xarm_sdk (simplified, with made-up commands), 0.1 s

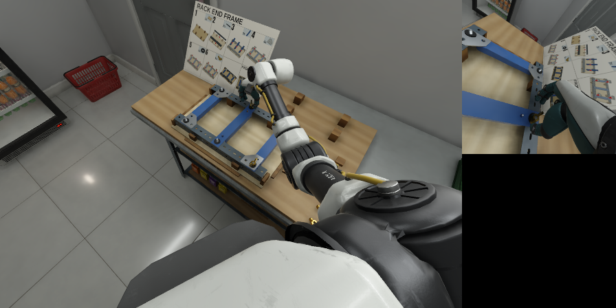R 595 -377 101, 0 0 -100, 98 19 0, 46, tips 10 15 124, 23 76 125, 7 77 125, -10 40 66, -22 39 59. Base. Head -26 57. Camera 55 -36 709, 48 -23 -84, -44 -90 0
arm.set_servo_cartesian([595.4, -376.7, 101.4, 179.9, 0.2, 101.2])
arm.set_gripper_position(410)
arm.move_thumb(9.5, 15.0, 124.3)
arm.move_index(23.4, 76.2, 125.3)
arm.move_middle(6.7, 76.5, 125.0)
arm.move_ring(-10.3, 40.5, 65.7)
arm.move_little(-21.7, 39.1, 59.2)
base.move(0.0, 0.0, 0.0)
head.move(-25.9, 57.3)

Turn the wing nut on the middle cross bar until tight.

arm.set_servo_cartesian([603.8, -364.1, 101.7, 180.0, 0.2, 105.2])
arm.set_gripper_position(425)
arm.move_thumb(14.9, 13.4, 124.6)
arm.move_index(23.8, 77.1, 125.5)
arm.move_ring(-10.3, 40.4, 65.1)
arm.move_little(-21.2, 38.9, 58.5)
base.move(-0.1, 0.2, 0.0)
